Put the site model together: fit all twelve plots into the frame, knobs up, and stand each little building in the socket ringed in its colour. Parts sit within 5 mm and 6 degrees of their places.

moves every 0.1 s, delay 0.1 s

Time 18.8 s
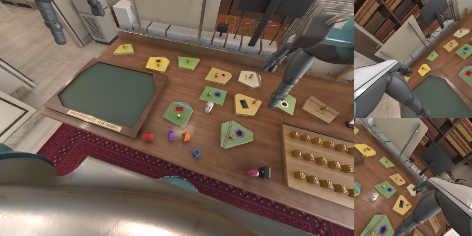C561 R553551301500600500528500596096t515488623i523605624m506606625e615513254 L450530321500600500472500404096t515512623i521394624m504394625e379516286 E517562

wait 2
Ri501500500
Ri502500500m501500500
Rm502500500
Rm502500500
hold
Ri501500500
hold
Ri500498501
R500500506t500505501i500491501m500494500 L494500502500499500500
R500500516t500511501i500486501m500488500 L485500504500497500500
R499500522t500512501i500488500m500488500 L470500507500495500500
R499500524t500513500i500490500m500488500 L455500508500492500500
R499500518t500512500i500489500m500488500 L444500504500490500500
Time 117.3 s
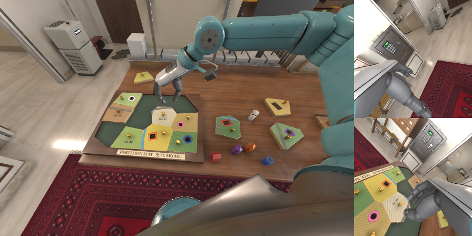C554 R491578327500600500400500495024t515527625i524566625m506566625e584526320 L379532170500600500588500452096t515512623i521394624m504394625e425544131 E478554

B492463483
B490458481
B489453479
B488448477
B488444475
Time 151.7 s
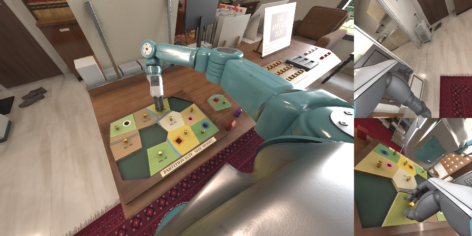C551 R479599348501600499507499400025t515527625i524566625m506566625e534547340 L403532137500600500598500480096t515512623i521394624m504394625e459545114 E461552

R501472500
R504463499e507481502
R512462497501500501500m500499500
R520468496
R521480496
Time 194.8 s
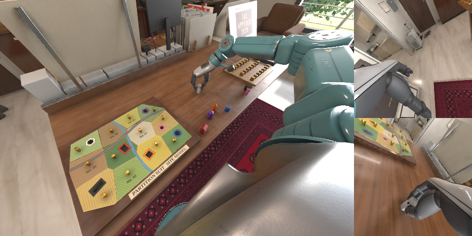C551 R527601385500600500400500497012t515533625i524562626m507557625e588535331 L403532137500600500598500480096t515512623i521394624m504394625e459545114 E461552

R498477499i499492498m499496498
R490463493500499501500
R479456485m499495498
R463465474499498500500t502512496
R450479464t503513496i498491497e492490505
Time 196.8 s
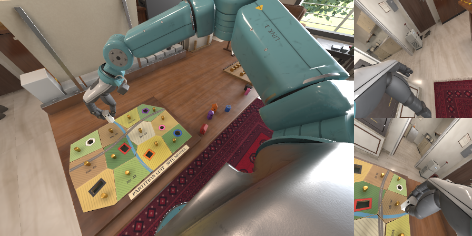C551 R434581316499600496402498481010t515534624i524562626m506556625e526513334 L403532136500600500598500480096t515512623i521394624m504394625e459545114 E461552

R456521470500499501500
R473525483500499501500e471515487
R490524495e485511494
R499515501t502515495i498488496m500496498
R500506501
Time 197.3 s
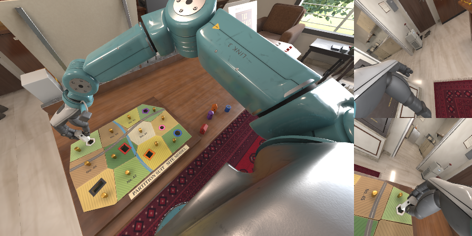C551 R416591302499600495402498479010t515534624i524562626m506556625e506519326 L403532137500600500598500480096t515512623i521394624m504394625e459545114 E461552

hold
hold
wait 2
R500501501
hold
hold
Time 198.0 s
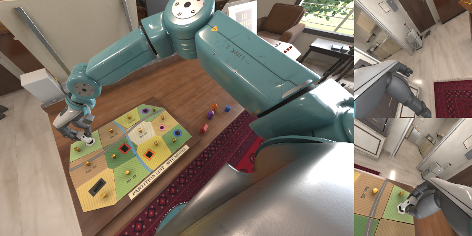C551 R416592303498600495402497479010t515534624i524562626m506556625e506520326 L403532136500600500598500480096t515512623i521394624m504394625e459545114 E461552

hold
R500501500500500501500
R501503501500499502500
R501505501500499502500m500497499e504509505
R500505500e503509504
R500504500500500501500e503506503
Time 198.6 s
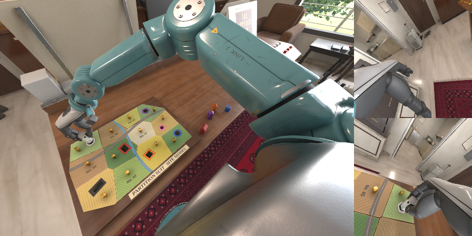C551 R416594303496600495403495478010t515534624i524562626m506556625e507521327 L403532137500600500598500480096t515512623i521394624m504394625e459545114 E461552

hold
R500502500
R500502500
R500503500
R500504500
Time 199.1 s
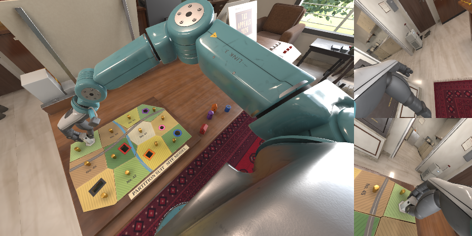C551 R416595303496600495403495478010t515534624i524562626m506556625e507523328 L403532137500600500598500480096t515512623i521394624m504394625e459545114 E461552

R500506500
R500506500
R500505500
hold
hold
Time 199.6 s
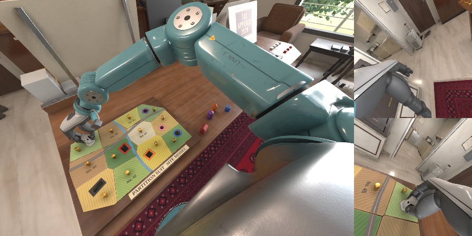C551 R416598303495600495403495478010t515534624i524562626m506556625e506525328 L403532137500600500598500480096t515512623i521394624m504394625e459545114 E461552

R500501501t501508498i499493498m500498499
Rt500501500i500499500m500499500
Rt500499500i500501500m500501500
Rt500499500i500502500m500502500
Rt500498500i499502500m500503500
Rt500498500i500502500m500503500
Rt500493499i500507499m500510500
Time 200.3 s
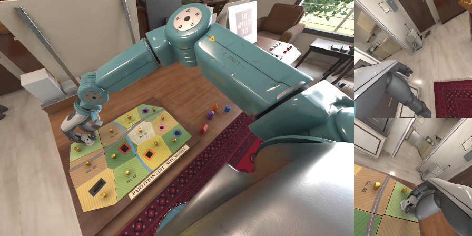C551 R416598303496600495403495478015t515532625i524565626m506558625e506525328 L403532137500600500598500480096t515512623i521394624m504394625e459545114 E461552

Rt500492499i500506499m500510500
Rt500494500i500503500m500508500
hold
Ri500499500
R500499500t501500500
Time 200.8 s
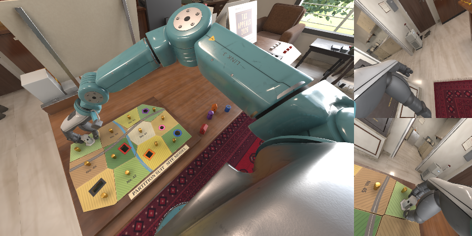C551 R416598303496600495403495478031t514524624i524571626m506570625e506525328 L403532137500600500598500480096t515512623i521394624m504394625e459545114 E461552

R500494500
R500485500
R506477500500497500500
R519472502500492500500
R534476505500485500500e532497517
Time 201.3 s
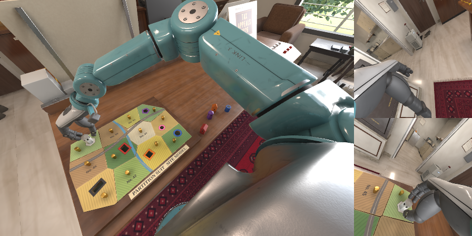C551 R418591303496600495403495475031t515524624i524570625m506570625e509523329 L403532137500600500598500480096t515512623i521394624m504394625e459545114 E461552

R546487506500479499500
R551497506501474499500
R551501507501472499500
R550501507500470499500
R548501506500469499500e527515508
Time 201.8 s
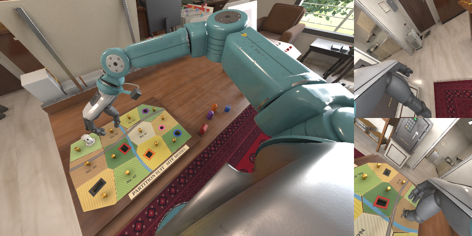C551 R442586307498600496422496437031t515524624i524570625m506570625e528528338 L403532137500600500598500480096t515512623i521394624m504394625e459545114 E461552

R547501505500468499500e522510505
R546501505501468499500e518508503
R545500505501468499500e515507502
R545501506500467499500e513505502
R544501506500467499500e512503501
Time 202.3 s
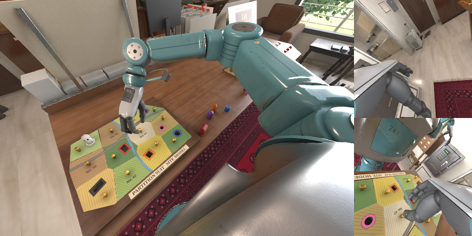C551 R467586310500600497469497405031t515524624i524570625m506570625e540534341 L403532137500600500598500480096t515512623i521394624m504394625e459545114 E461552

R544501505501467499500e513501501
R545501505501468500500e514500500
R546501506501468500500e516500500
R546500506501468500500e517500500
R547501506500468499500e519500500
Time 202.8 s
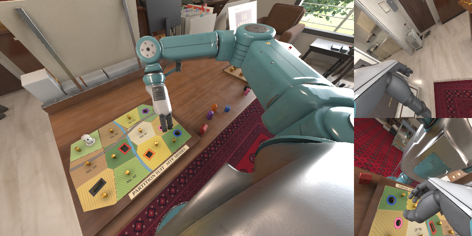C551 R491586314500600499528499404031t515524624i524570625m506570625e549534342 L403533137500600500598500480096t515512623i521394624m504394625e459545114 E461552

R548501506500469499500e523500498
R550501506501470500500e527500496
R551504506501472500500e532501495
R550510506500475499500
R541515506500480499500
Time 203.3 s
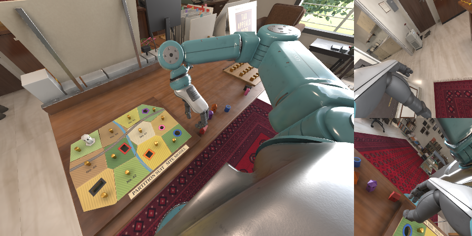C551 R517587317499600500573500432031t515524624i524570625m506570625e563534341 L403532137500600500598500480096t515512623i521394624m504394625e459545114 E461552

R526518503500486500500
R512517501500492499500
hold
hold
R500500500
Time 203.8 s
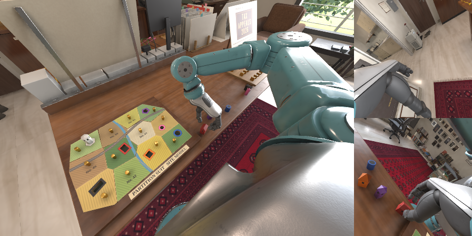C551 R526593319500600500584500446031t515524624i524570625m506570625e572538338 L403532136500600500598500480096t515512623i521394624m504394625e459545114 E461552

hold
R500504500
R500511499500499500500
R500516499
R500518499
R500514500
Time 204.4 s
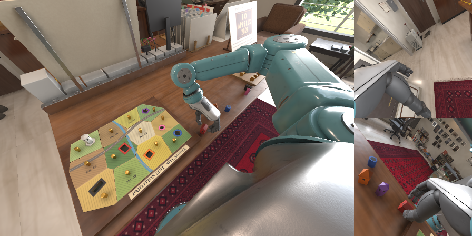C551 R526598318500600500585500447031t515524624i524570625m506570625e571539339 L403532136500600500598500480096t515512623i521394624m504394625e459545114 E461552

R501507500
hold
hold
hold
Rt500505500i500495500m500496500
hold
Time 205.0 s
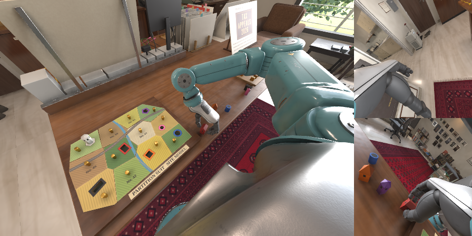C551 R527601318500600500585500447031t515524624i524570625m506570625e571541339 L403532136500600500598500480096t515512623i521394624m504394625e459545114 E461552

Ri500495500m500495500
Rt500504500i500495500m500495500
Rt500504500i500495500m500495500
Rt500504500i500495500m500495500
Rt500502500i499499500m500499500
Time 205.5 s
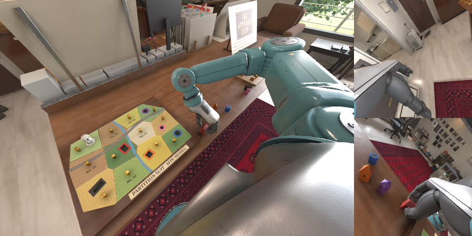C551 R527601318500600500585500447018t515530625i524562626m506562625e571541339 L403532136500600500598500480096t515512623i521394624m504394625e459545114 E461552

Rt500508498i499497499m500498499
Rt501514495i499494497m500495497
Rt501516495i499493497m500494497
R500495500t501516495i499491497m500492497
R500485500t501515496
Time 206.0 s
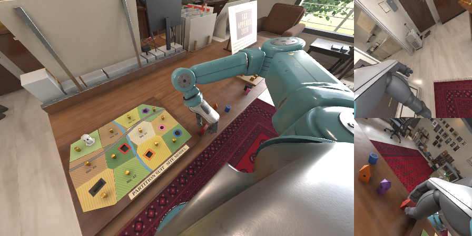C551 R527601318500600500585500447015t515532624i524562625m507562625e571541339 L403532136500600500598500480096t515512623i521394624m504394625e459545114 E461552

R495473499501503500500e499486501
R487461496500509500500t502515495i498492498m499492497
R475460493500516500500
R462471490499522500500
R453484487499526499500
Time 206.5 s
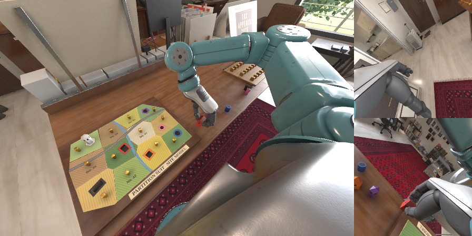C551 R519584316500600501574501433015t515531624i524561625m506562625e568534339 L403532136500600500598500480096t515512623i521394624m504394625e459545114 E461552

R450493486499528499500e468494505
R451497486499530500500e473495503
R452499487500531501500e477498502
R453501487500531501500e480500501
R453501487499531501500e480499500
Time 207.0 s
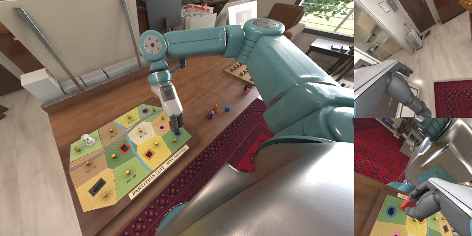C551 R493581309501600500530499405015t515531624i524561626m506561625e552532342 L403532136500600500598500480096t515512623i521394624m504394625e459545114 E461552

R453500487499531501500
R452501487499531501500
R451501487499530501500
R449501486500529501500e476494497
R450506486500527501500e474494496
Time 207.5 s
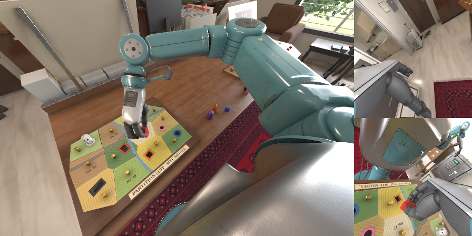C551 R468582301501600498475498403015t515531624i524561626m506561625e541532341 L403532137500600500598500480096t515512623i521394624m504394625e459545114 E461552

R454516487500524502500e473498495
R465524491500518502500
R482527495500509501500
R495522498500503501500
R500512500
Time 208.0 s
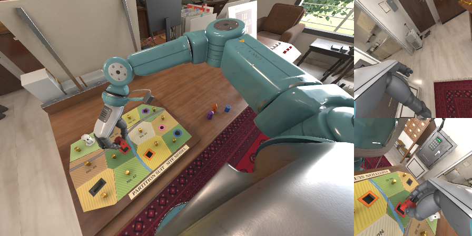C551 R450591296499600498446498416015t515531624i524561626m506561625e529532339 L403532137500600500598500480096t515512623i521394624m504394625e459545114 E461552

hold
hold
hold
R499501500
R499503499499500500500
R499505498
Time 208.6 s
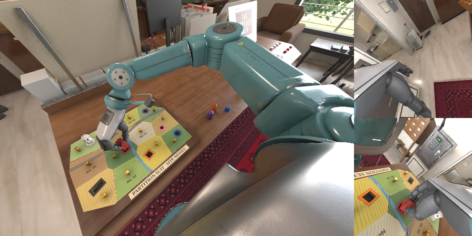C551 R450593296498600498446497416015t515531624i524561626m506561625e529534339 L403532137500600500598500480096t515512623i521394624m504394625e459545114 E461552

R500504499
R500504500
R500503500
R500502500
R500502500
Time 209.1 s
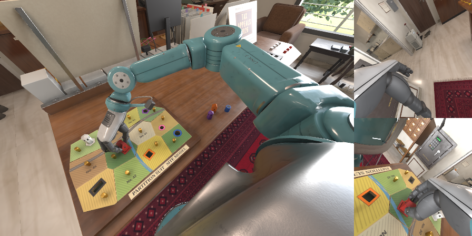C551 R450595295499600497446497416015t515531624i524561626m506561625e528535339 L403532137500600500598500480096t515512623i521394624m504394625e459545114 E461552

R500503500
R500504500
R500505500
R500505500
R500505500
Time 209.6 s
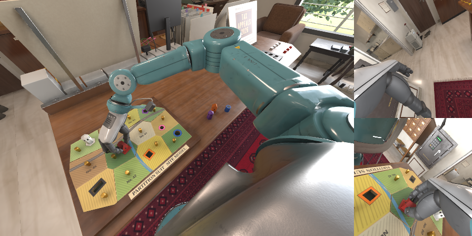C551 R450597295498600497446497416015t515531624i524561626m506561625e528536339 L403532137500600500598500480096t515512623i521394624m504394625e459545114 E461552

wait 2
Rt501513496i499493498m500493497
Rt500506499i500497499m500497499
Rt500499500i500501500m500501500
hold
Rt500499500i500502500m500502500
Rt500498500i500502500m500502500
Rt500496500i500504500m500504500
hold
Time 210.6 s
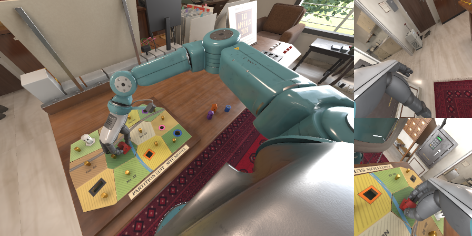C551 R450598295499600497446497416020t515529624i524564626m507564625e528537339 L403532137500600500598500480096t515512623i521394624m504394625e459545114 E461552

Rt500499500i500503500m500503500
hold
Rm500502500
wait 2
R500492500
R501482500m500502501e502488500
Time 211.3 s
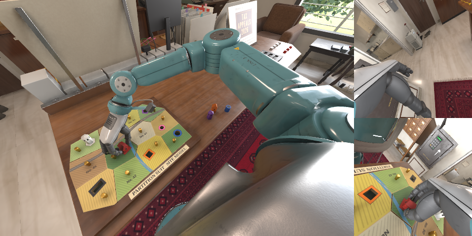C551 R450598295498600497446497416026t515527624i524568626m506567625e528537339 L403532137500600500598500480096t515512623i521394624m504394625e459545114 E461552

R512474507500502500500m500501501e516483503
R528471516500505500500m500499500e535482506
R543478525500508500500m500499500e555489507
R553491531500509499500e564495503
R558499533500511499500t500499500
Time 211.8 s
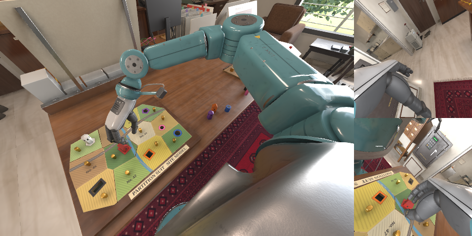C551 R461586302498600498440497420026t515527624i524568626m506568626e542530341 L403532136500600500598500480096t515512623i521394624m504394625e459545114 E461552

R558500532500512499500
R558500532500513499500
R557500533500514499500
R557501533501515499500
R557501533501515499500
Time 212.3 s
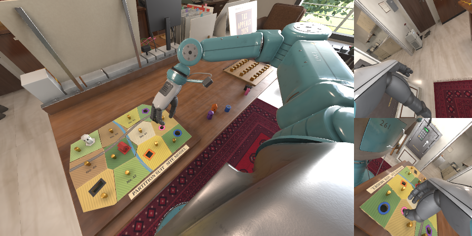C551 R491586319498600498423497436027t515526624i524568626m506568626e580533335 L403532137500600500598500480096t515512623i521394624m504394625e459545114 E461552

R557501533500515499500
R557501533500515499500
R557500533500516499500
R556500533500516498500e529511466 Le499500500
R556500533500516498500
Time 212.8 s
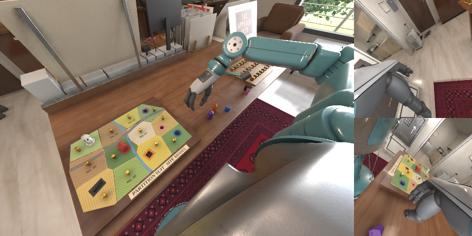C551 R522586337497600499408497460027t515526624i524568626m506568626e606538316 L403532137500600500598500480096t515512623i521394624m504394625e459545114 E461552

R556501533500516499500
R558501533500516499500
R558500533501515498500
R557500533501514498500e506504489
R557500534500514499500e503505495
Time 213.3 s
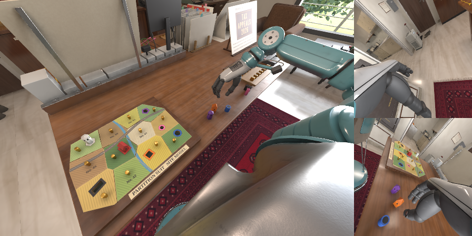C551 R552586355498600500401498488027t515526624i524568626m506568626e615542303 L403532137500600500598500480096t515512623i521394624m504394625e458545114 E461552

R558501535500513499500
R559501535500513498500
R557504533500511498500
R553509531501509499500
R539516524501507499500
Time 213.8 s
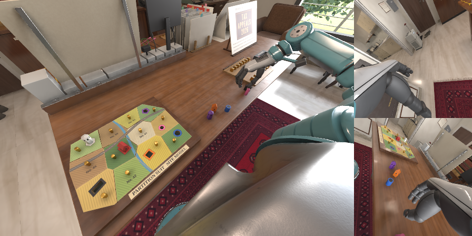C551 R582586373499600499401499512027t515526624i524568626m506568626e614542304 L403532137500600500598500480096t515512623i521394624m504394625e459545114 E461552

R522520514501505498500
R509515507
R503506503
hold
hold
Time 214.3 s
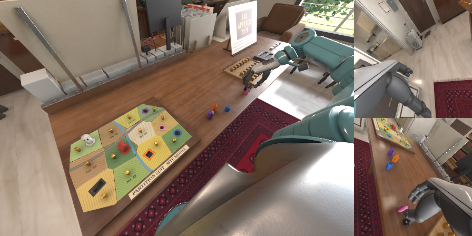C551 R594593380500600500402500519027t515526624i524568626m506568626e611541309 L403532137500600500598500480096t515512623i521394624m504394625e459545114 E461552

R500507500500499500500t500501500i500498500m500498500
R500515500500497500500t500503499m500498499
R500518500500496500500t501508499i499496499m500496499
R500516500500496500500t500501500i500499500m500499500
R500510500i500501500m500501500
